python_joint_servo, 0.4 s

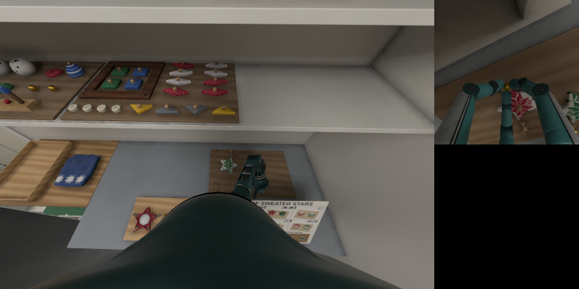R joints 27 20 61 -35 -100 -63, 380 -224 57, 0 0 -100, 82 58 0, 13, tips 0 -14 152, 13 7 152, -13 7 152. Torso joints 838. Base. Camera 102 0 922, 56 0 -83, 1 -100 0
arm.servo_j([0.474, 0.343, 1.072, -0.615, -1.743, -1.096])
arm.gripper.move(0.013)
arm.move_thumb(0.000, -0.014, 0.152)
arm.move_index(0.013, 0.007, 0.152)
arm.move_middle(-0.013, 0.007, 0.152)
torso.move(0.838)
base.move(0.000, 0.000, 0.000)

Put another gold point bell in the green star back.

arm.servo_j([0.339, 0.195, 1.468, -0.676, -1.878, -1.335])
arm.gripper.move(0.000)
arm.move_thumb(0.000, -0.010, 0.150)
arm.move_index(0.006, 0.003, 0.149)
arm.move_middle(-0.005, 0.003, 0.148)
